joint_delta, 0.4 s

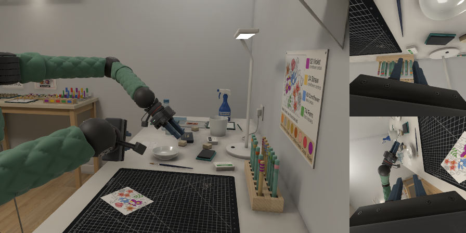R joints 60 46 -65 112 119 -43 39, 711 -8 203, -2 94 -34, 1 -34 -94, 28. L joints 90 63 -102 118 40 -53 54, 818 308 140, 73 -9 -68, 28 94 18, 27. Torso joints 598. Base. Camera 997 -750 457, -18 96 -22, 98 19 0

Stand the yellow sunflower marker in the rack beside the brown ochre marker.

R500500499498502501496500 L526620468540603551304500 T503 B500500500
